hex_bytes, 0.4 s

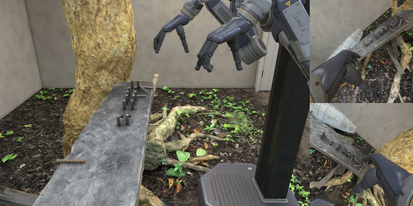R 64 200 980, 0 100 0, -100 0 4, 96, tips 15 -12 123, 21 106 124, 4 106 125, -13 107 122, -28 104 102. L 178 189 686, 0 100 0, 100 0 -4, 85, tips 15 12 123, 18 -105 124, 4 -71 117, -13 -76 120, -27 -88 108. Camera 1234, -1 40 92, 100 1 0

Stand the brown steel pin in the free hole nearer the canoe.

8058038088008008000008008008008008008008008008008008008008008008008017FF8008008008004118008008007F48007FE8148876E98178B16668259525F1
